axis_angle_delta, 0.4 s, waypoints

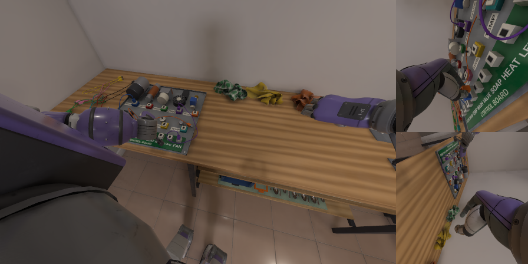R 516 -141 1121, 75 6 -66, -8 100 -1, 13, tips 15 27 124, 15 67 125, 6 44 74, -10 40 66. L 337 477 907, -18 69 -70, -97 -25 0, 4, tips 16 -34 125, 15 -60 126, 7 -45 63, -10 -43 56. Base. Head 28 52. Camera 96 35 1406, 54 29 -79, 47 -88 0

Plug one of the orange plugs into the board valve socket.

right position: 0.0 0.0 0.0; gripper: 1.3; thumb: 0.0 0.0 0.0; index: -0.1 0.0 0.0; middle: 0.0 -0.1 -0.1; ring: 0.0 0.0 0.0
left position: 0.0 -0.1 0.0; rotation: 0.56 0.29 -0.78 0.3; gripper: 0.0; thumb: 0.1 -0.8 -0.2; index: 0.1 0.8 -0.2; middle: 0.0 0.1 0.3; ring: 0.0 0.1 0.3
base: 0.0 0.0 0.0
